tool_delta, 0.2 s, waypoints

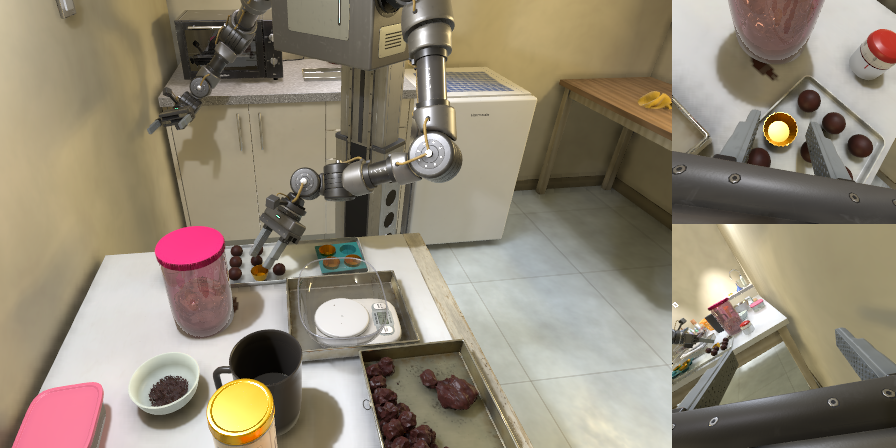R -577 556 1459, -12 7 -99, -96 23 14, 110. L -173 651 855, -52 73 -45, -65 0 76, 52. Base. Camera 711, 1 54 84, 100 -1 0

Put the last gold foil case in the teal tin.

R500500500 L494500511500500500500 B500500500
